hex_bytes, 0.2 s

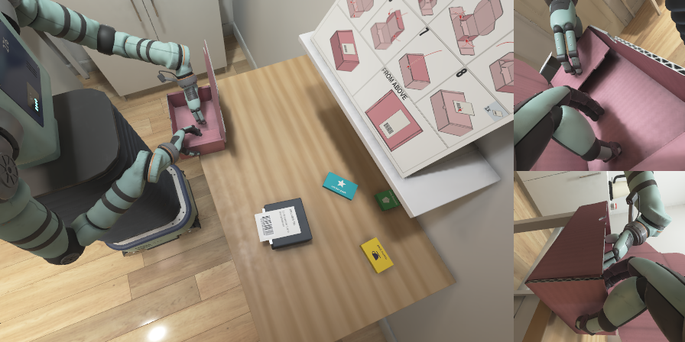R -191 716 397, 58 78 23, -5 -25 97, 50, tips 13 8 105, 17 73 105, 3 69 105. L -202 750 531, 11 99 2, -35 2 94, 45, tips 13 -11 104, 18 -69 105, 3 -68 105. Base. Camera 1506, 1 92 39, 100 -1 0

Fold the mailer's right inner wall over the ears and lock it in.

7D77DB86D8558136DA7C37FF81F8017FF7EC7FF7FF7E78018008008008008008007AB7FE80D80980580C7FE800800800800800800
